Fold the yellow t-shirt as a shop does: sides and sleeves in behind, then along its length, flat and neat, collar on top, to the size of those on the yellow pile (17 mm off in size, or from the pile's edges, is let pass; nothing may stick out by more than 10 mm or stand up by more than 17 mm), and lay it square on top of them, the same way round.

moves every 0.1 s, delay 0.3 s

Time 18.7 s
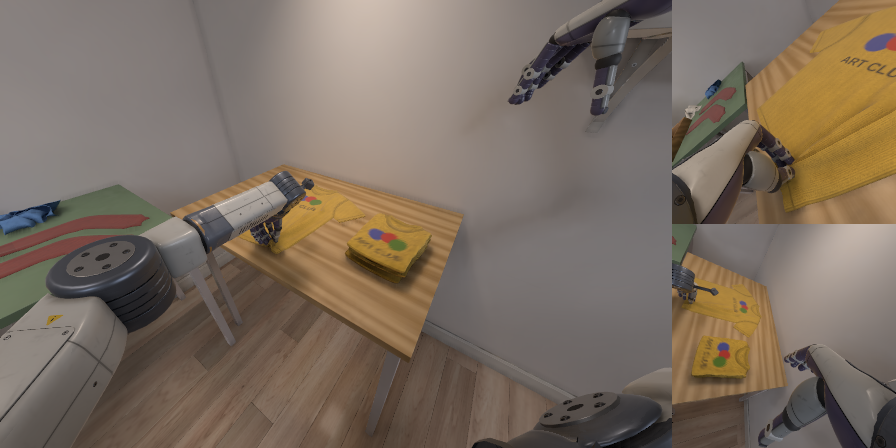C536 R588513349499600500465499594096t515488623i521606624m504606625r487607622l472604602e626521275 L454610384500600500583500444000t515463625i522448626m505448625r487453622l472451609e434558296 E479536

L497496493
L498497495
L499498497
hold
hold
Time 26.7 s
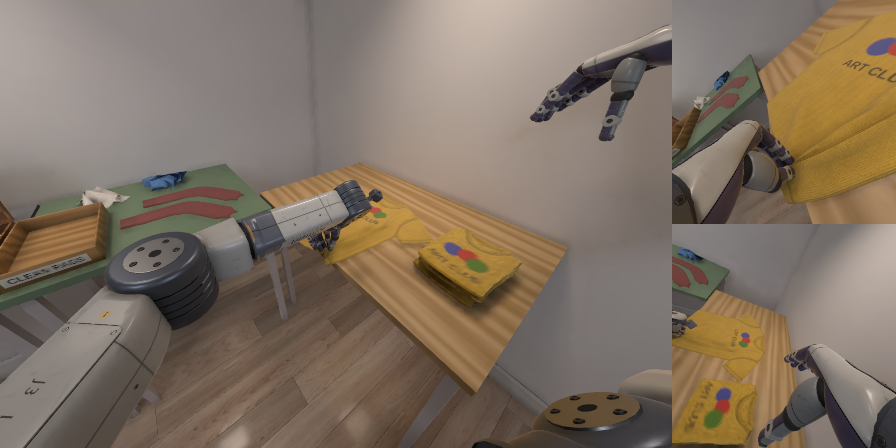C536 R610524358481598503474492596096t515488623i521606624m504606625r487607622l472604602e631534275 L497608373500600500561500421000t515463625i522448626m505448625r487453622l472451609e449557298 E479536

R513565541498500508500e492540527
R499567545497497506500e486536533
R486565548497495503500e479532537
R471558550498493501500e474524542
R461551549499492498500e471518540
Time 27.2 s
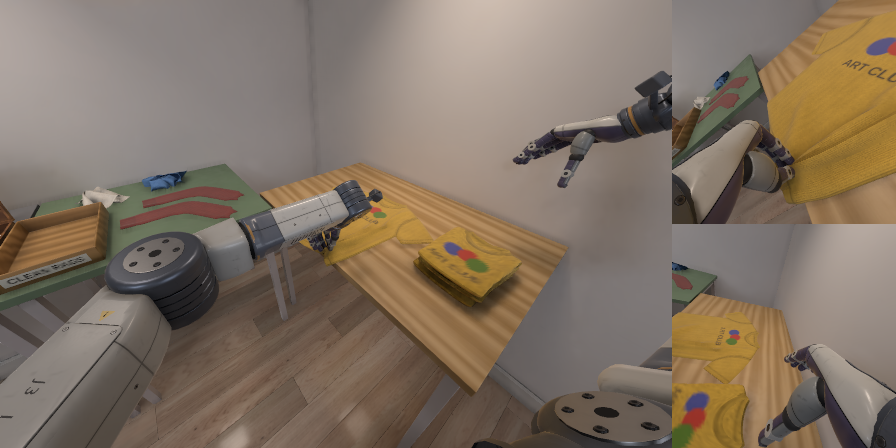C536 R623556377464593502479490597096t515488623i521606624m504606625r487607622l472604602e631557286 L497609373500600500561500421000t515463625i522448626m505448625r487453622l472451609e449558297 E479536

R452541547500491496500e467511541
R448531544500490493500e463503540
R446520541501490491500e462495537
R447510536503490490500e464491531
R451502531504490489500e464488527
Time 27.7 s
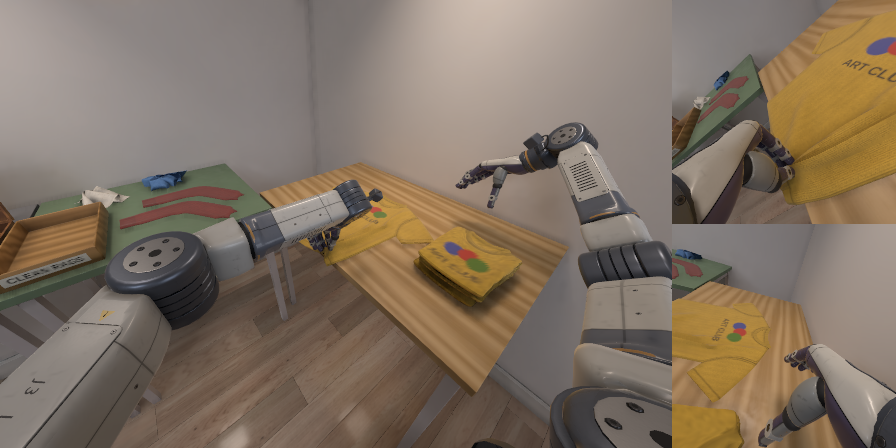C536 R604582402466594494465494593096t515488623i521606624m504606625r487607622l472604602e617568307 L497608373500600500561500421000t515463625i522448626m505448625r487453622l472451609e449557297 E479536

R456495526505491488500e468484524
R463490521505492489500
R469488518505494490500
R476488514504495491500
R483489510503496493500
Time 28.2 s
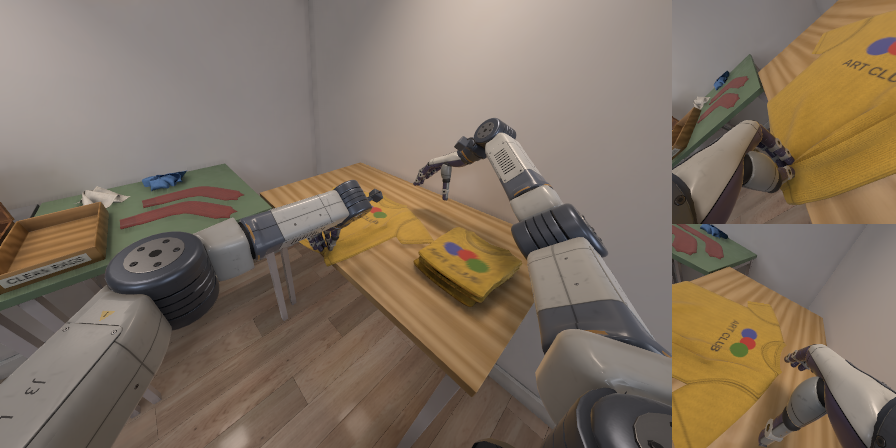C536 R580585419486599494448498585096t515488623i521606624m504606625r487607622l472604602e598563324 L497608373500600500561500421000t515463625i522448626m505448625r487453622l472451609e450557297 E479536

R489492506502497495500
R494496503502499497500e499493501
R498499501501500499500e502497500
hold
hold
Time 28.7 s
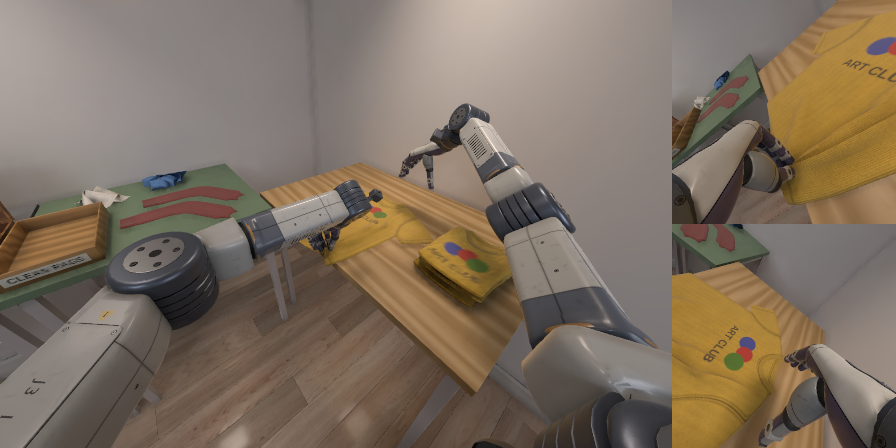C536 R570580425500600499441500581096t515488623i521606624m504606625r487607622l472604602e586556330 L497608373500600500561500421000t515463625i522448626m505448625r487453622l472451609e450557297 E479536

hold
hold
hold
R500503500t500508501i500493501m500492500r500492500l500494503
R500506500t500512501i500488501m500488500r500488500l500491505
R500508501t500513501i500486501m500488500r500488500
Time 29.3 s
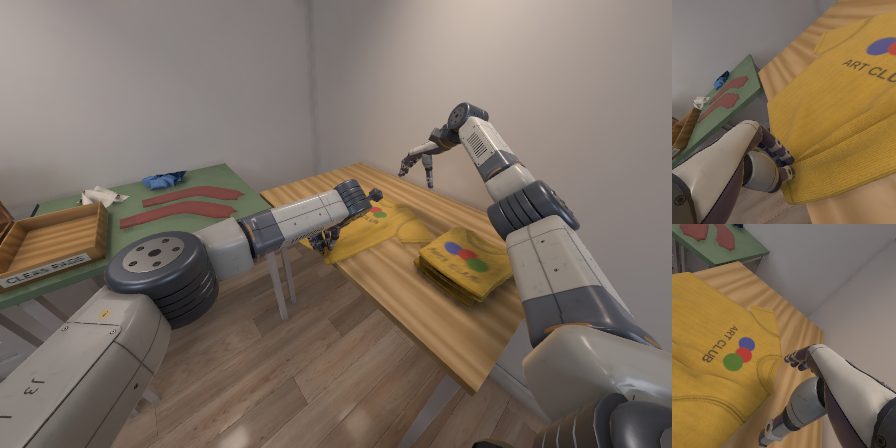C536 R570579425500600500441500581096t515488623i521606624m504606625r487607622l472604602e586555330 L497608373500600500561500421000t515463625i522448626m505448625r487453622l472451609e449557297 E479536

R500509501t500512500i500489500m500488500r500488500l501494503
R500511501t500512500i500489500m500488500r500488500l501491503
R500513501t500512500i500489500m500488500r500488500l500490502
R499514501t500512500i500489500m500488500r500488500l500487501
R499515501t500506500i500494500r500493500l499494499
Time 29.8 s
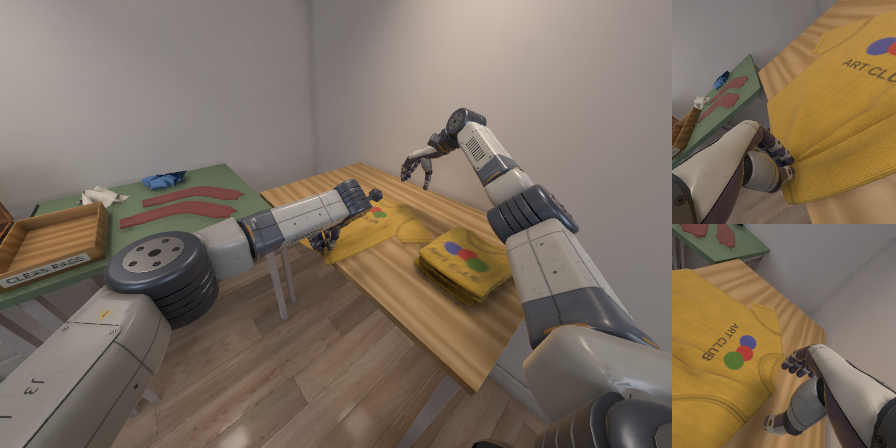C536 R570583425500600500441500581069t515505624i521588626m504590625r488590622l472594607e587557330 L497608373500600500561500421000t515463625i522448626m505448625r487453622l472451609e449557297 E479536

R500515501t500508499i500496499m500498499r500495500l500494498
R500515501t500502500i500496500m500496500r500496500l500502499
R500516501t500503500l500497500
R500516501t501509499i500495500m500497500
R500516501t502523494i500488497m500494498
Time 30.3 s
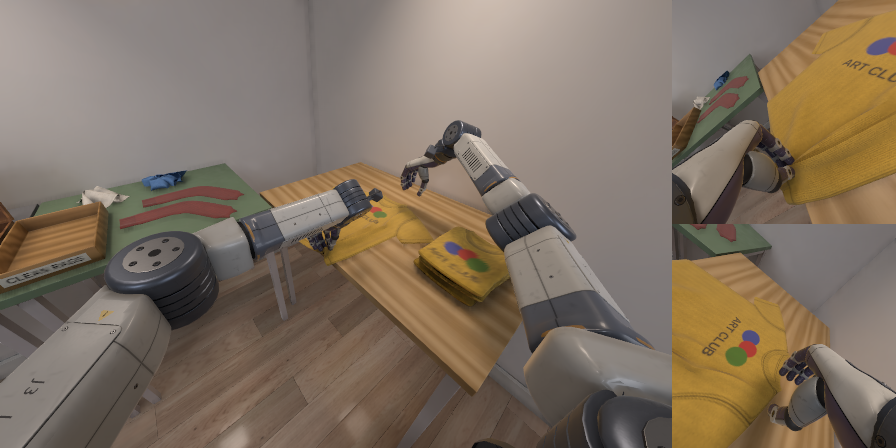C536 R570591426500600500441500581042t515519624i521576625m504577625r488576622l473578609e588561329 L497608373500600500561500421000t515463625i522448626m505448625r487453622l472451609e449557297 E479536

R499515501t500499500i500501500m500499500
R499514501i500504501m500501501
R499513500
R500512500
R500511501
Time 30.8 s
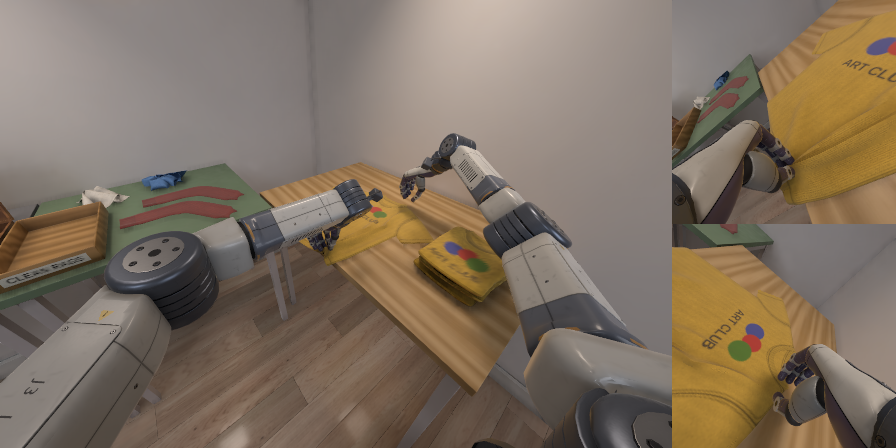C536 R570599427500600500441500581025t516529623i521569625m504571625r488573622l473576609e588565329 L497608373500600500561500421000t515463625i522448626m505448625r487453622l472451609e449557297 E479536

R500508501
R499507500
R500504500
hold
hold
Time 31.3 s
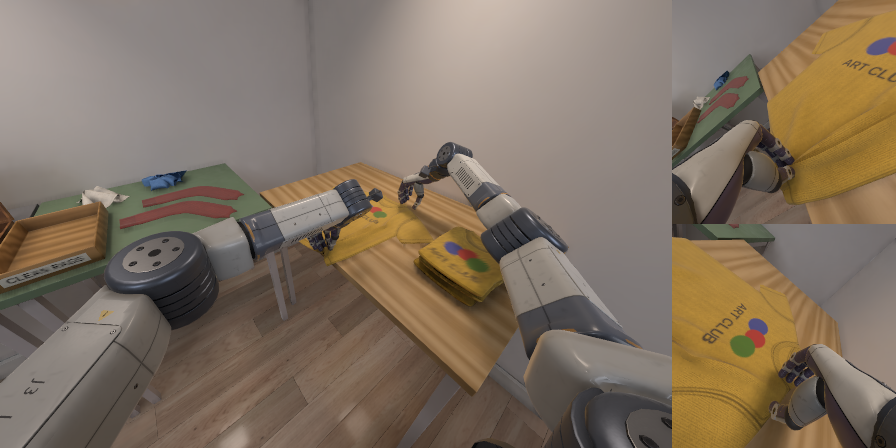C536 R569605427500600500441500581036t515521624i521572626m504573626r488573622l473576609e588568329 L497608373500600500561500421000t515463625i522448626m505448625r487453622l472451609e449557297 E479536

hold
R500501500
R500503500
R499505500
R499505500
R499505500
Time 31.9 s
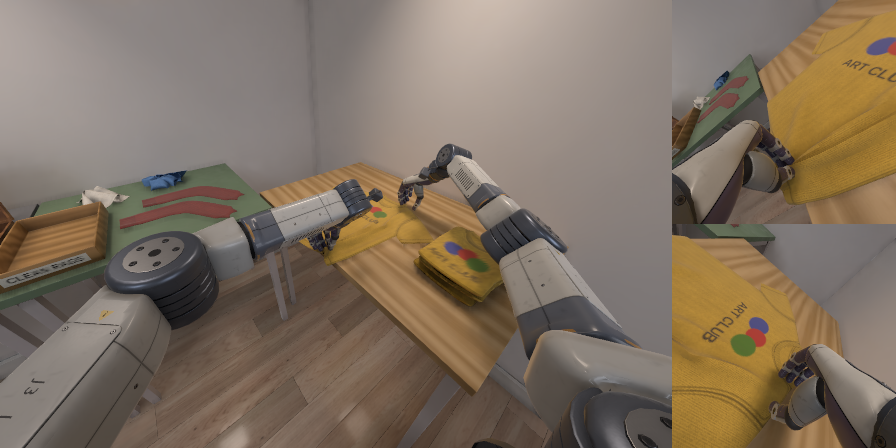C536 R569605427500600500441500581036t515521624i521572626m504573626r488573622l473576609e588568328 L497608373500600500561500421000t515463625i522448626m505448625r487453622l472451609e449557297 E479536

R500506500
R500506500
R500506500
R500506500
R500506500
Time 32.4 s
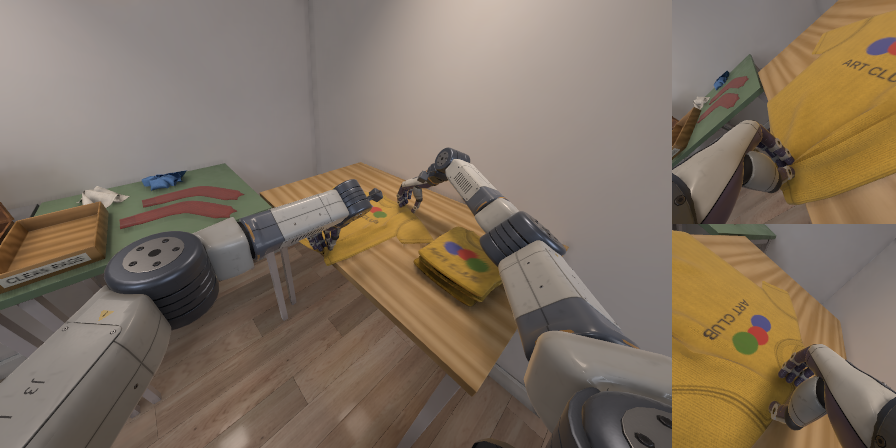C536 R569608427500600500441500581036t515521624i521572626m504573626r488573622l473576609e588570328 L497608373500600500561500421000t515463625i522448626m505448625r487453622l472451609e449557297 E479536

R499506500
R499506500
R500506500
R500506500
R500508499
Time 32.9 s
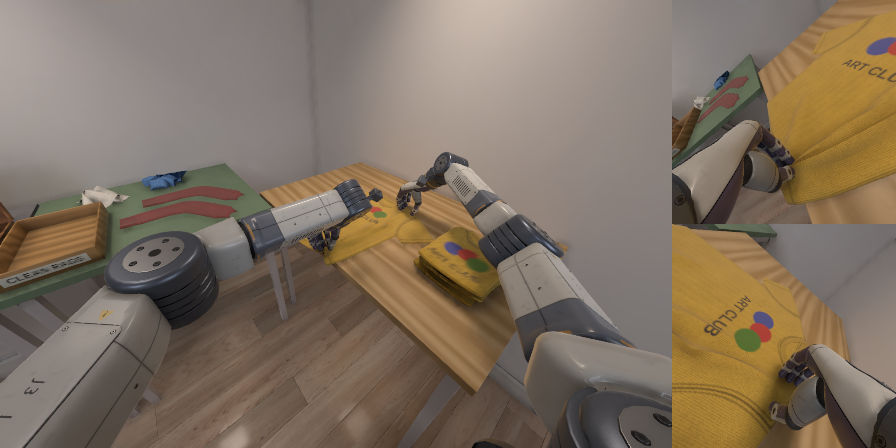C536 R569612427500600500441500581036t515521624i521572626m504573626r488573622l473576609e588571328 L497608373500600500561500421000t515463625i522448626m505448625r487453622l472451609e449557297 E479536

R500500500i500501500
hold
hold
hold
hold
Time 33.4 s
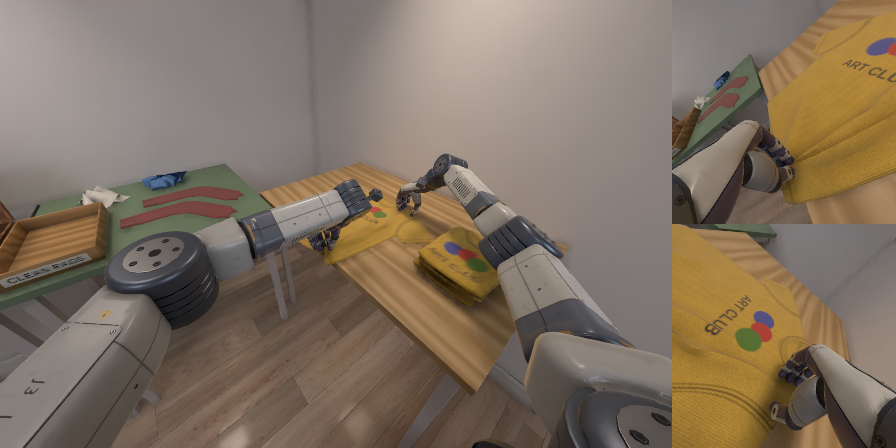C536 R569612427500600500441500581037t515521624i521573626m504573625r488573622l473576609e588572328 L497608373500600500561500421000t515463625i522448626m505448625r487453622l472451609e449557298 E479536

hold
hold
R501501500
R501502500
R500503500
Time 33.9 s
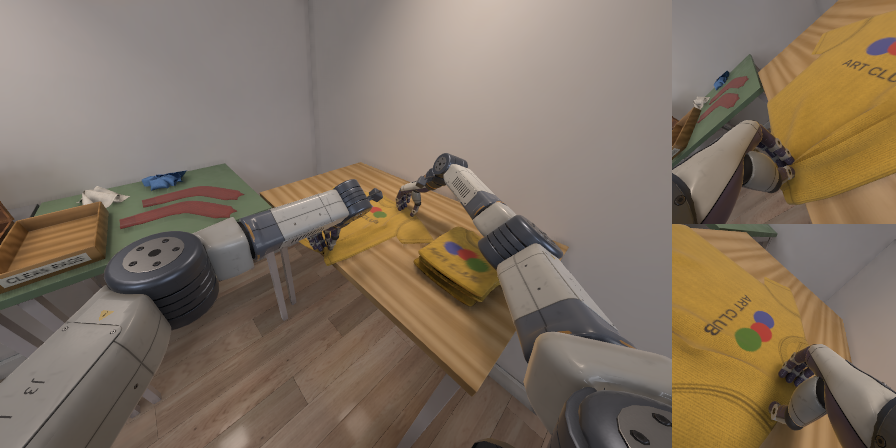C536 R569612427500600500441500581037t515521624i521573625m504573625r488573622l473576609e588572328 L497608373500600500561500421000t515463625i522448626m505448625r487453622l472451609e449557298 E479536

hold
R501504500
hold
Rm500501500
Ri501500500
Rt500500501
hold
R500504500t500501500i500499500m499500500r500499500l500499500
Rt500506500i500495500m500496500r500495500l500495500
Rr500495500
Ri500495500m500496500r500495500l500495500
Rt500506500i500495500m500496500r500495500l500495500
Ri500495500m500496500r500495500l500495500
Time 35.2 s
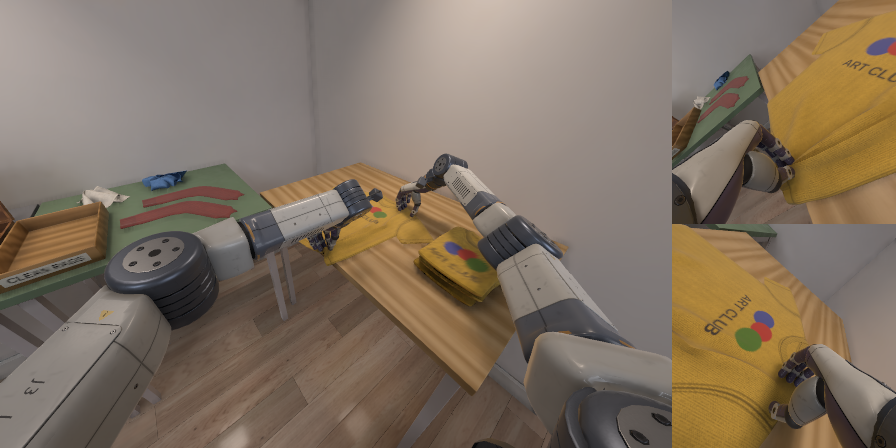C536 R569612427500600500441500581035t515522625i521572625m504572625r488572622l473574609e588572328 L497608373500600500561500421000t515463625i522448626m505448625r487453622l472451609e450557298 E479536

Rt500506500i500495500m500496501r500495500l500495500
R501505500t500506500i500494500m500496501r500495500l500495500
Rt500507499i500494500m500495500r500495500l500495500
Rt500507500i500494500m500494500r500495500l500495500
Rt500506500i500494500m500494500r500495500l500494500
